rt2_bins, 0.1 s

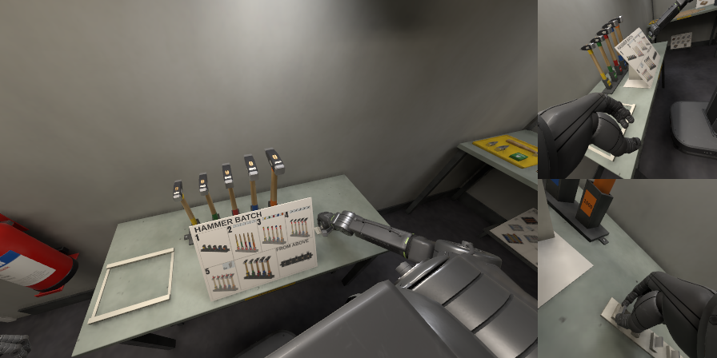R 419 -438 29, 0 0 -100, 99 -15 0, 5, tips 13 26 104, 13 51 106, 5 37 63, -8 34 56, -18 32 50. L 341 443 236, -34 -18 -92, -57 82 4, 23, tips 13 -21 105, 20 -58 105, 5 -57 105, -8 -34 55, -18 -33 49. Base. Head -25 44. Camera 126 -35 762, 65 -31 -70, -43 -90 0

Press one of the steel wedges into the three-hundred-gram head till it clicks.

0 128 128 128 128 128 128 248 128 128 128 128 128 128 128 128 128 128 128 128 128 128 128 128 128 128 128 128 128 181 128 128 128 128 128 128 128 128 128 128 128 128 128 128 128 128 128 128 128 128
